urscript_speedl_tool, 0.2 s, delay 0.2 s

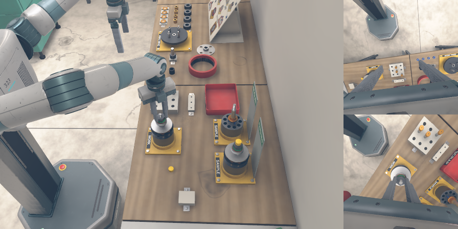R -103 922 791, 0 100 0, 91 0 42, 29. L -251 756 1077, 0 100 0, 5 0 100, 128. Base. Camera 1094, -5 76 65, 100 6 0

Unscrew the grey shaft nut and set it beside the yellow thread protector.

speedl(in_tool([0.000, 0.000, 0.000, -0.03, 0.02, -1.94]), a=5) # right
rq_move(255) # right
speedl(in_tool([0.000, 0.000, 0.000, 0.00, 0.00, 0.00]), a=5) # left
rq_move(0) # left
set_base([0.000, 0.000, 0.00])
